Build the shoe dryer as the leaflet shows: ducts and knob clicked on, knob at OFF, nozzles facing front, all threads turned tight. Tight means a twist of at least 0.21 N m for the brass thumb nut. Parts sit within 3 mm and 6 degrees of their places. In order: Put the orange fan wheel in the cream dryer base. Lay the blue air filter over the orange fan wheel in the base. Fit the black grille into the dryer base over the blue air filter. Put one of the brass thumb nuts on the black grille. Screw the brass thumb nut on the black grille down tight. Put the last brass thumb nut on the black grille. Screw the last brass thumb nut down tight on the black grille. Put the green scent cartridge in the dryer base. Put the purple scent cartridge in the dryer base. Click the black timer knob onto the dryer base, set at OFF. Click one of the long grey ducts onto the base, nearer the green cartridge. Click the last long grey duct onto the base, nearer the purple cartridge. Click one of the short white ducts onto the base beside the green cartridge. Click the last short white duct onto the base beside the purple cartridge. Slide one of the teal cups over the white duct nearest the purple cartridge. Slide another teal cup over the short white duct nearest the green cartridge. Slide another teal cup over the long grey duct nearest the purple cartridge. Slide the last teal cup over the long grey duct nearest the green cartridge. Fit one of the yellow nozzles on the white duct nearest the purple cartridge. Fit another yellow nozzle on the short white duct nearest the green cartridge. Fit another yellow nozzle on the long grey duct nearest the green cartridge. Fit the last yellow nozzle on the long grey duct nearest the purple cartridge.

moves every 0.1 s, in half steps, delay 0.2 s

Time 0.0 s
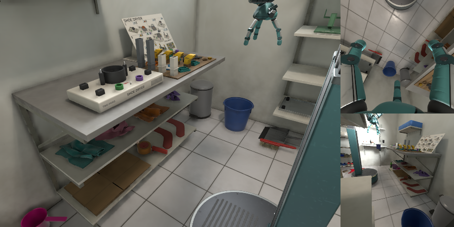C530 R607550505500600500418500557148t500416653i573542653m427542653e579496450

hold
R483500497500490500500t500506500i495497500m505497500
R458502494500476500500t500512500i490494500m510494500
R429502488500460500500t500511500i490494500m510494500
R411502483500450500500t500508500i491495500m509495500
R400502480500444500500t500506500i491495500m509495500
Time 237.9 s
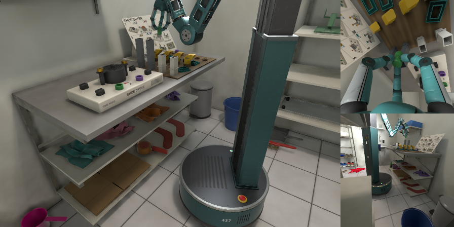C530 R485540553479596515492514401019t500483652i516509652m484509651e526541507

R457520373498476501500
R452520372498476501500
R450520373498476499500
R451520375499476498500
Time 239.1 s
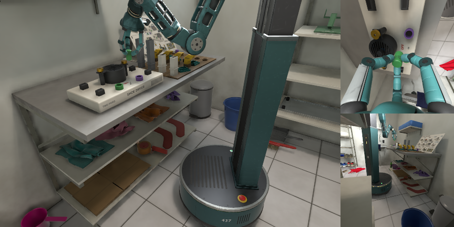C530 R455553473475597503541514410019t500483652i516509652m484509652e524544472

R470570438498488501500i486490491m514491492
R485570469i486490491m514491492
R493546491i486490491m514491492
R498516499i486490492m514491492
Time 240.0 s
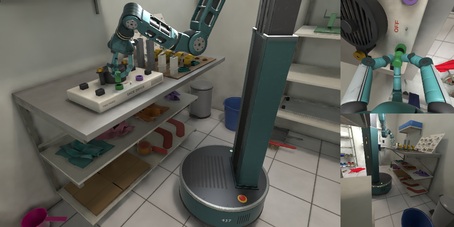C530 R446569455475597499551513415019t500483652i516509652m484509652e524543467

R495524504i486490492m514491492
R496522501499500496500i486490492m513491492
R500524500i486490492m513491492
R502522499i486490492m513491493
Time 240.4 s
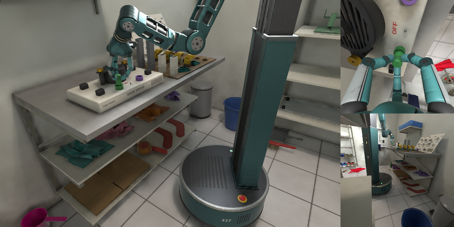C530 R446572456480598498551509415019t500483652i516509651m484509652e522542467

R502514499i486490492m513491493
Ri486490492m513491493
Ri486490492m514491493
Ri486490492m514491493
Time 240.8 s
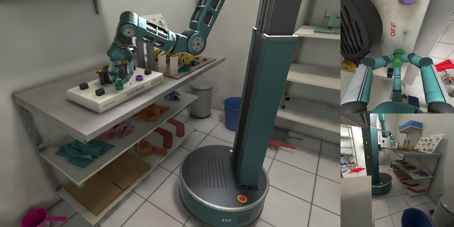C530 R446577456481598498551508415019t500483652i516509652m484509651e523543468

Rt500508496i489492494m510493494
Rt500503499i496497498m504498498
Rt500499500i501500500m499500500
Rt500499500i501501500
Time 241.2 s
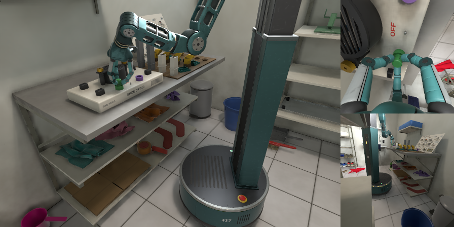C530 R446577456481598498551508415019t500483652i516509652m484509652e524543468

Rt500498500i501501500m499501500
Rt500498500i502501500m498501500
Rt500494500i505503500m495503500
Rt500493500m495503500
hold
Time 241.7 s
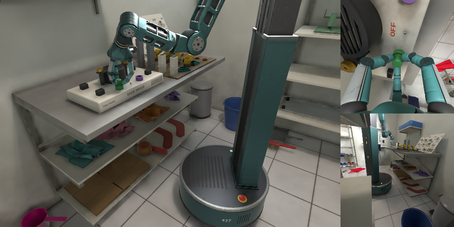C530 R446577456481598498551508415024t500480652i518510652m482510652e524543468

hold
hold
hold
R500478500i501500500
R501452502
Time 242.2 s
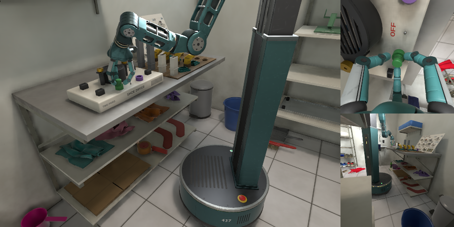C530 R446577456481598498551508415036t500474652i523513652m477513652e524543468

R505428509
R512418522500502500500
R530432556501506498500
R547454589501510498500
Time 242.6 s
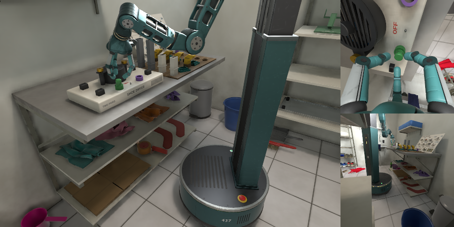C530 R446568456480598498551508415037t500474652i523513652m477513652e521542467

R561480608501510498500
R565498615501510498500
R563506617503512497500
R561508616503512497500
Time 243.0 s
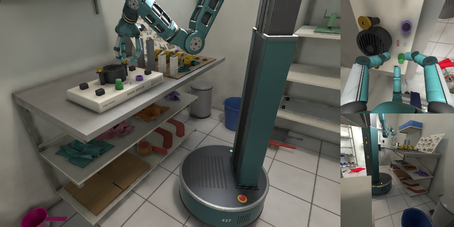C530 R455558473481598499547508412037t500474652i523513652m477513652e524544473

R561508616503512495500
R560508618503512497500
R558506619503512497500
R556506620503512497500
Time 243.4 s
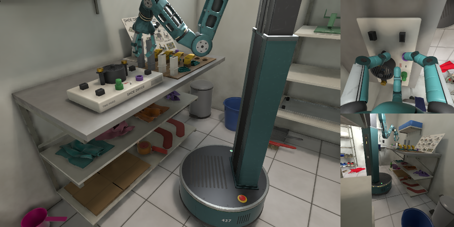C530 R469559498483599502539508408037t500474652i523513652m477513652e534548482

R552506621503512497500
R550506621503512497500
R548506622503512497500
R546506622502512499500
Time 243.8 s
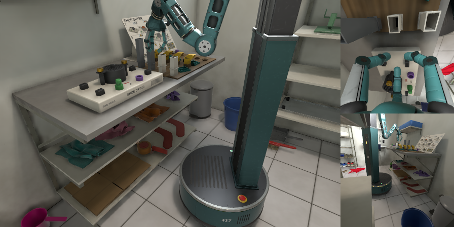C530 R481560524485599504531509405037t500474652i523513652m477513652e541549489

R545506625502512499500
R543506625503512497500
R541506626503512497500
R539506626503512497500
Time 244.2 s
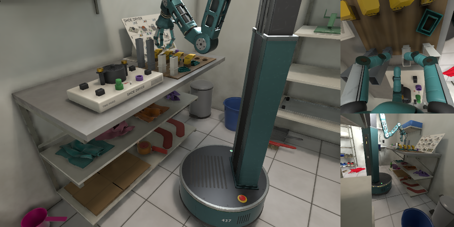C530 R491562550487599505523508403037t500474652i523513652m477513652e541549497

R537506627503510497500
R535504627503510497500
R533504628503512497500
R529506629503512497500
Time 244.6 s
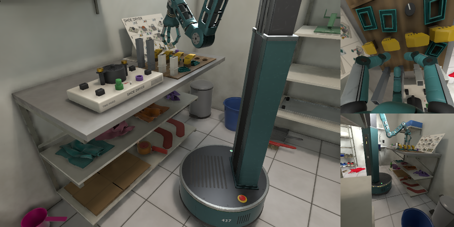C530 R500563577489599507515509402037t500474652i523513652m477513652e539545510

R529506629504510499500
R529508627502510499500
R526526617501510498500
R522548602503510497500
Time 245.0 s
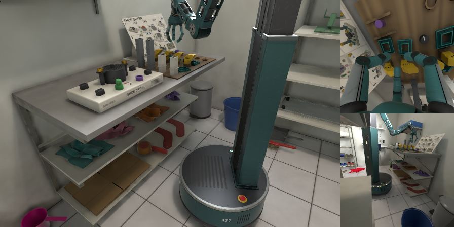C530 R508564604492599509508509401037t500474652i523513652m477513652e538537527

R514564565
R504564530
R496542507
hold
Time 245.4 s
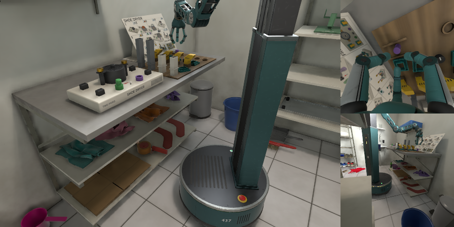C530 R513573625494599509502509400037t500473652i523513652m477513652e538527540

R496502499
R498500501
R498504501
R496520499
